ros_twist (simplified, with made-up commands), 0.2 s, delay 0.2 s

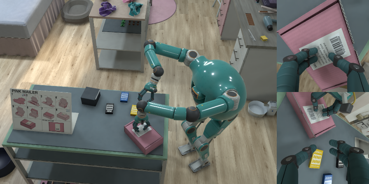R 544 -70 1011, 60 30 -75, 80 -21 56, 30, tips 0 -24 146, 12 23 147, -12 23 146. L 632 77 933, 2 0 -100, -96 28 -2, 25, tips 0 22 145, 12 -20 146, -12 -20 146. Base. Camera 1108 1068 2467, -29 -62 -73, -91 41 0

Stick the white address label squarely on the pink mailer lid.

right_twist: {linear: {x: 0.000, y: 0.000, z: 0.000}, angular: {x: 0.00, y: 0.00, z: 0.00}}
right_gripper: {position: 0.030}
right_thumb: {thumb_x: 0.000, thumb_y: 0.000, thumb_z: 0.000}
right_index: {index_x: 0.000, index_y: 0.000, index_z: 0.000}
right_middle: {middle_x: 0.000, middle_y: 0.000, middle_z: 0.000}
left_twist: {linear: {x: -0.100, y: -0.027, z: 0.016}, angular: {x: 0.00, y: 0.00, z: 0.00}}
left_gripper: {position: 0.027}
left_thumb: {thumb_x: 0.000, thumb_y: 0.000, thumb_z: 0.000}
left_index: {index_x: 0.000, index_y: 0.000, index_z: 0.000}
left_middle: {middle_x: 0.000, middle_y: 0.000, middle_z: 0.000}
cmd_vel: {linear: {x: 0.000, y: 0.000}, angular: {z: 0.00}}
